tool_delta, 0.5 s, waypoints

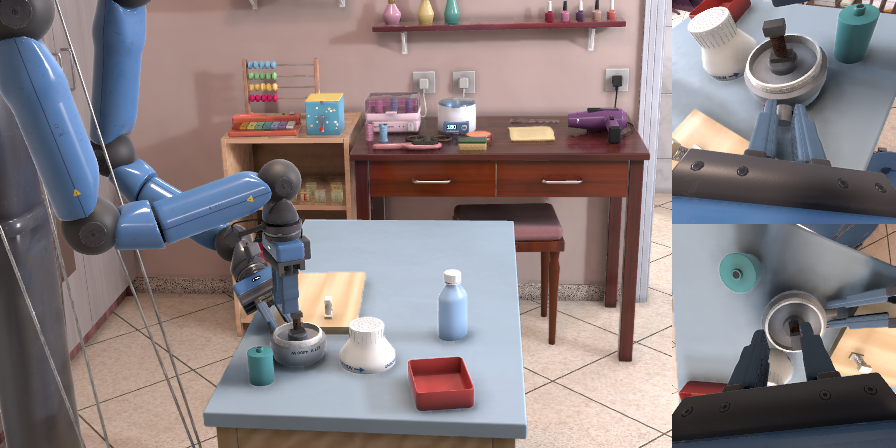R -119 710 1628, -1 100 -1, -35 0 94, 36. L -132 797 1709, 46 50 -73, -88 35 -32, 18. Base. Camera 830, -1 33 94, 100 4 0

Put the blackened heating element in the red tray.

R479513537499500500500 L500500500500500500482 B500500500
